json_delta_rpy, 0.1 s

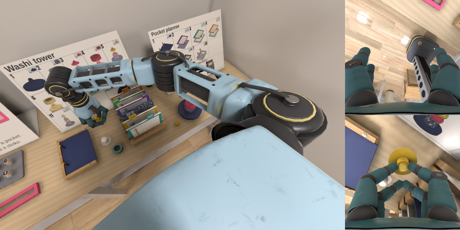R 515 23 65, 0 0 -100, 42 -91 0, 15, tips 19 -14 131, 19 16 131, -19 6 127, -19 -5 127. L 267 434 248, -1 0 -100, 34 -94 -1, 112, tips 19 66 131, 19 -66 131, -19 -66 131, -19 66 131. Base. Head -40 59. Camera 105 -42 557, 40 -34 -85, -64 -77 0

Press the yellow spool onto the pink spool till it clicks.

{"right": {"position": {"x": -2.6, "y": -5.3, "z": 19.2}, "rotation": {"roll": 0.0, "pitch": -0.2, "yaw": -1.8}, "grip": 0.00}}
